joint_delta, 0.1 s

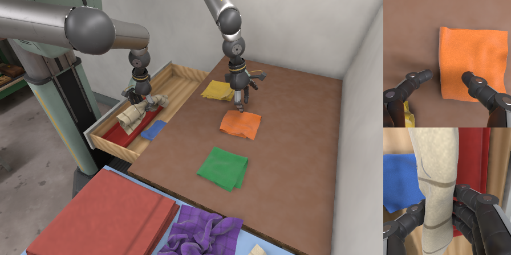R joints 90 -6 -115 108 -63 1 23, 282 71 812, -17 -1 -99, -99 2 17, 14, tips 0 -30 145, 23 3 146, 0 1 146, -23 1 146. L joints 98 26 -123 76 -53 0 -126, 690 210 866, 29 1 -96, 2 -100 -1, 40, tips 0 30 145, 23 -102 129, 0 -28 147, -23 -101 131. Torso joints 740. Base. Camera 844 -506 1429, -34 63 -70, 89 46 -2

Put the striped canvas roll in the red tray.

R469491477490515470495486t500516495i500494497m500493497r500494497 L500500500499500500500501t500500500i500500500m500500500r500498499 B500500500
